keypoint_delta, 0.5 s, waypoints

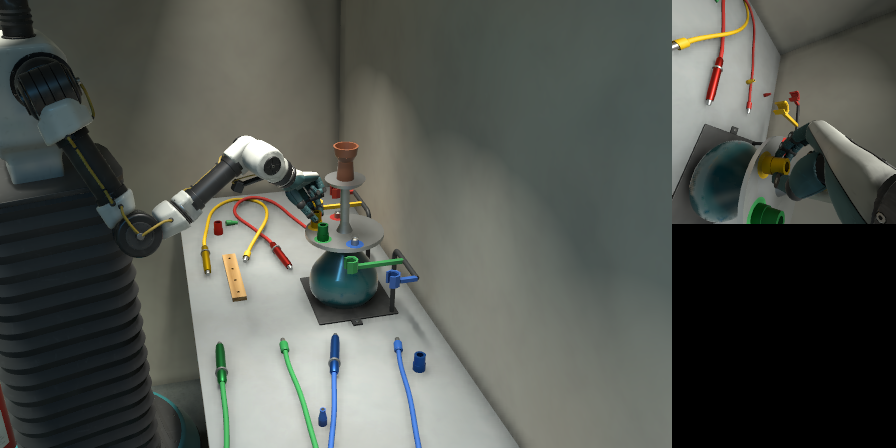R -44 699 1466, 53 84 -10, 19 0 98, 17, tips 14 29 124, 23 62 126, 7 62 126, -10 40 61, -21 40 55. Base. Camera 922, 0 44 90, 100 -1 0

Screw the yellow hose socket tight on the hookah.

R528500545435500440457500391t504522492i498489497m499489496r500501497l500501497 B500500500
